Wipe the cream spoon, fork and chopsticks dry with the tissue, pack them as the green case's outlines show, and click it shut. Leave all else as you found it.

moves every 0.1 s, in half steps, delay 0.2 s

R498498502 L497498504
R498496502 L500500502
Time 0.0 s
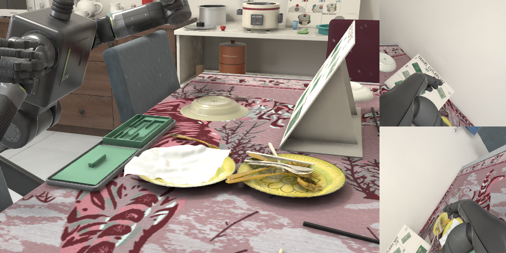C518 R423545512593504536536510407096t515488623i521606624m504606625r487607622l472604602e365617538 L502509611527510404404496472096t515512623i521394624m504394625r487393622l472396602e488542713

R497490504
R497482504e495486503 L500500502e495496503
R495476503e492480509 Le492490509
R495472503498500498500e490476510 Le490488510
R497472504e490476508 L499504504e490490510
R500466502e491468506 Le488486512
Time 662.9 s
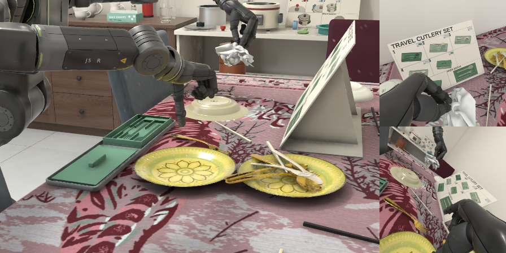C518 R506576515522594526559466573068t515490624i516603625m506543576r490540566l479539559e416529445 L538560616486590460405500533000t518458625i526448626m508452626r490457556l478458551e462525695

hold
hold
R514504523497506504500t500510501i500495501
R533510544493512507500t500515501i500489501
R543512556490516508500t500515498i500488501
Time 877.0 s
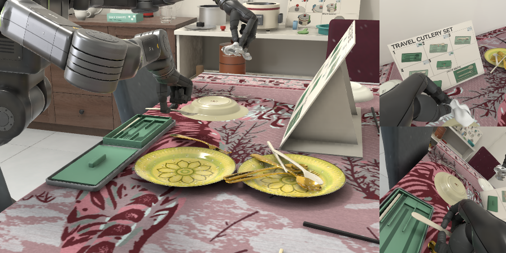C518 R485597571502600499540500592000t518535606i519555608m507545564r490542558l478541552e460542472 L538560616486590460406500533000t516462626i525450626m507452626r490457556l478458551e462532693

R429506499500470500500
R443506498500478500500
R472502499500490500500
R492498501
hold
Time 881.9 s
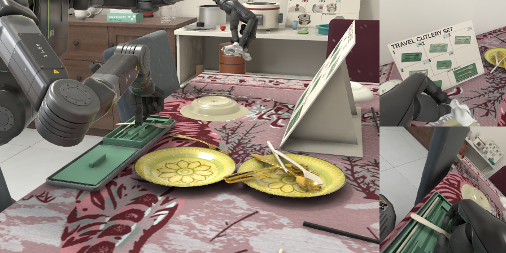C518 R471603570502600500520500598008t517530606i518564608m507543574r490541566l479539559e446565472 L538560616486590460406500533000t516462626i525450626m507452626r490457556l478458551e462532693

R495468493534498494500
R494466491538498493500
R494464491540496493500
R493468493540496493500
R495472493538498495500
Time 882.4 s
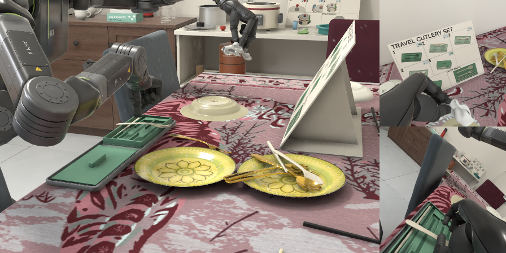C518 R470595570506596526517473595008t517530606i518564608m507543574r490541566l479539559e434561461 L538560616486590460406500533000t516462626i525450626m507452626r490457556l478458551e462532693

R495472493538498495500
R497474493538498495500
R497484495523498496500
R498494498509500497500
hold
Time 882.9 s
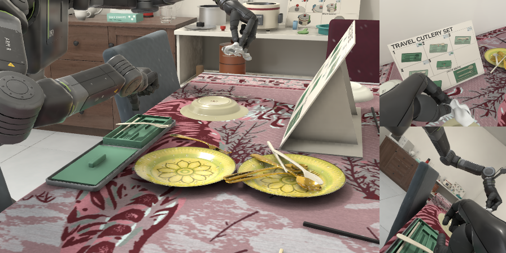C518 R469587569510582556513443581008t517530606i518564608m507543574r490541566l479539559e424559456 L538560616486590460406500533000t516462626i525450626m507452626r490457556l478458551e462532693

hold
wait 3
R496498501
hold
hold
R498498502
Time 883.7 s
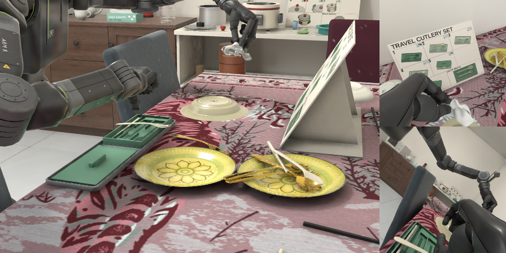C518 R469587569511581558512441580008t517530606i518564608m507543574r490541566l479539559e424559456 L538560616486591460406500533000t516462626i525450626m507452626r490457556l478458551e462532693

hold
hold
Rt500499501i499501502m500500501
Rt501493509i499509511m499501512
Rt501480517i500525517m498510532
Rt501466516i503535513m499539547
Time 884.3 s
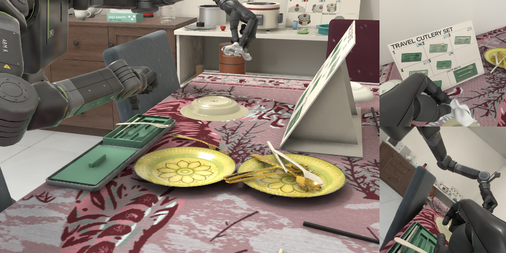C518 R469587570511581558512441580011t517529608i517566612m506543576r490541566l479539559e424559456 L538560616486590460406500533000t516462626i525450626m507452626r490457556l478458551e462532693

Rt499468509i504529505m500559538
Rt498477501i506515500m501546519
Rt497489499i504505500m501526502
Ri503503500m501511500
hold
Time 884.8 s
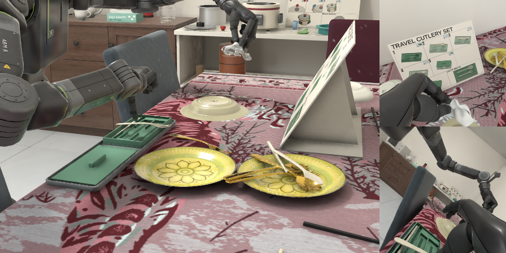C518 R469587570511581558512441580096t516490624i523604625m506599625r490541566l479539559e424559456 L538560616486590460406500533000t516462626i525450626m507452626r490457556l478458551e462532693

hold
Re505494497
Re514478492
Re522466492
Re522462492
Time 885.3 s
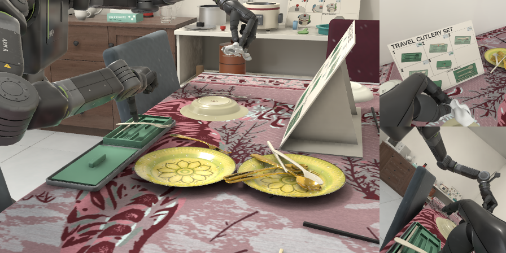C518 R469587570511581558512441580096t515488623i524604625m506606626r490541566l479539559e425557455 L538560616486591460406500533000t516462626i525450626m507452626r490457556l478458551e462532693

Re521464494
Re521466494
Re519470495
Re517472497
R498498500
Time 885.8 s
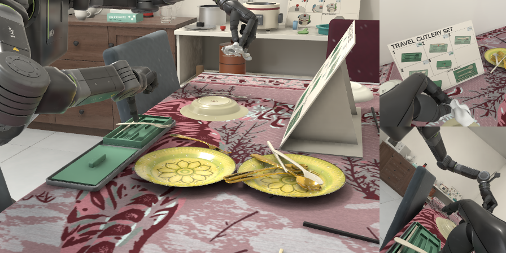C518 R469587570511581558512441580096t515488623i524604625m506606626r490541566l479539559e431548453 L538560616486591460406500533000t516462626i525450626m507452626r490457556l478458551e462532693

Re504492499
hold
hold
hold
hold
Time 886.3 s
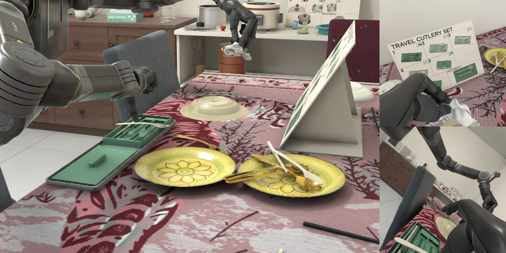C518 R469587569511581558512441580096t515488623i524604625m506606626r490541566l479539559e432546453 L538560616486591460406500533000t516462626i525450626m507452626r490457556l478458551e462532693

hold
R498508500t500508501i500497500m500497499
R500518500t500514501i500491500m500491499
R500522500t500516501i500489500m500489500
R500520500502498502500t500513500m500487500
R498512500t500513500i500492499m500487500
R498504502500500500500t500514500i500488500m500488500
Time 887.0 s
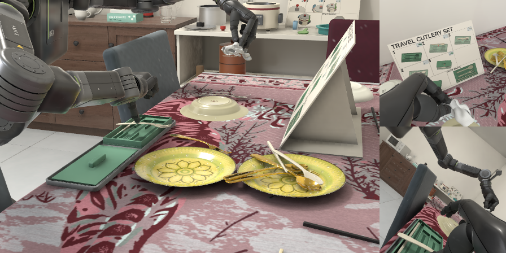C518 R469591569510581558512441580074t515504624i524592625m506594625r490541566l479539559e431549454 L538560616486591460406500533000t516462626i525450626m507452626r490457556l478458551e462532693

Rt500515500i500488500m500488500
Rt500512500i500488500m500488500
R498498500t500509500i500488500m500488500
Rt500508500i500488500m500488500
Rt500503500i500489500m500489500
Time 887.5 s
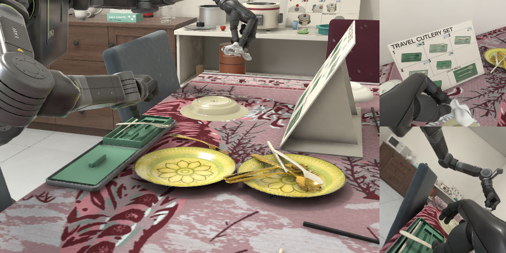C518 R469592570510581558512441580037t515523624i524575625m506575625r490541566l479539559e431550454 L538560616486591460406500533000t516462626i525450626m507452626r490457556l478458551e462532693

Rt500502499i500499499m500498499r500500499
Rt500499500i500499500m500499500r500499500
Rm500499500
Rt500503500i500496500m500496500r500500499l500500499
Rt500506499i500495499m500496499r500500497l500500497
Rt500503500i500497500m500498500r500501500l500500501
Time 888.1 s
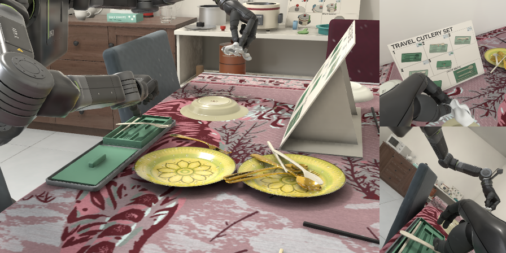C518 R469592569510581558512441580024t515527624i524567625m506565625r490540566l479539559e431550454 L538560616486591460406500533000t516462626i525450626m507452626r490457556l478458551e462532693

Rt500502500r500500501l500500501
Rt500499501i500501501
Rt500502500i500499500m500499500
Rt500499500i501500500m500501500
Ri500499500m500501500
Ri500501500
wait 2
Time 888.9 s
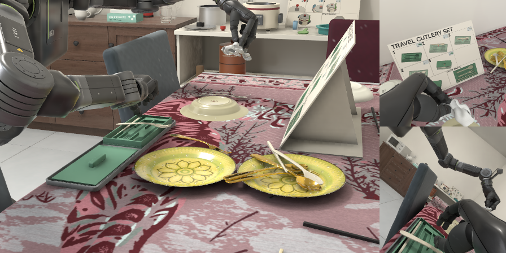C518 R469592569510581558512441580020t515530624i524564625m506564625r490540566l479539559e431550454 L538560616486591460406500533000t516462626i525450626m507452626r490457556l478458551e462532693

R498512500
R498526500
R498532502
R496530499
R496524499
R498520500
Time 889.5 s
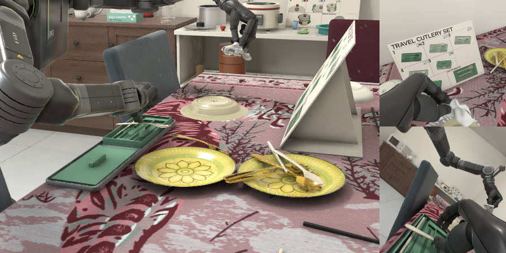C518 R469598570510581558512441580020t515530624i524564625m506564625r490540566l479539559e429554455 L538560616486591460406500533000t516462626i525450626m507452626r490457556l478458551e462532693

R498516502
R498512500e502504502
R498506500
hold
hold
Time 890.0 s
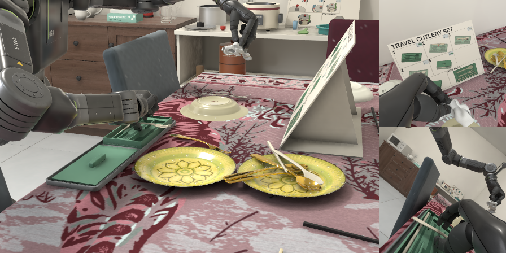C518 R469602570510581558512441580020t515530624i524564625m506564625r490540566l479539559e429557456 L538560616486590460406500533000t516462626i525450626m507452626r490457556l478458551e462532693

Rt500502500i500497500m500498500
Rt500505500i500495500m500496500
Ri500495500m500496500
Rt500504500i500495500m500495500
Rt500504500i500495500m500495500
Ri500495500m500495500
Rt500504500i500494500m500495500
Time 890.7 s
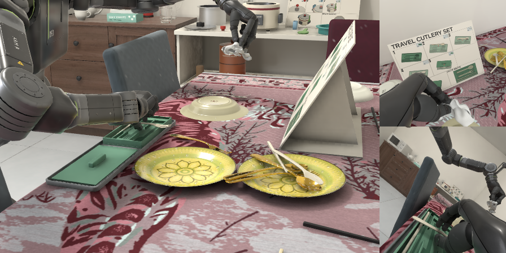C518 R469602570510581558512441580009t515535624i524558626m506559625r490540566l479539559e429557456 L538560616486591460406500533000t516462626i525450626m507452626r490457556l478458551e462532693

Rt500502499i499498499m500499499
Rt501509497i498496498m500497498r500500499l500500499
Rt501515494i498493496m499494496r500500497l501500497
Rt501515494i498492497m499493497
Rt501512496m499492497r500500497
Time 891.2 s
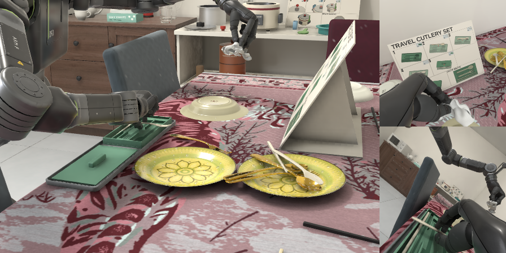C518 R469602570510581558512441580002t515539623i523555625m506556625r490540565l478539559e429557456 L538560616486590460406500533000t516462626i525450626m507452626r490457556l478458551e462532693

Rm500492496r500500497l501501498
Rt502510497i499493497l501501498
Rr500500497l500500498
Rr500500497l500500498
hold
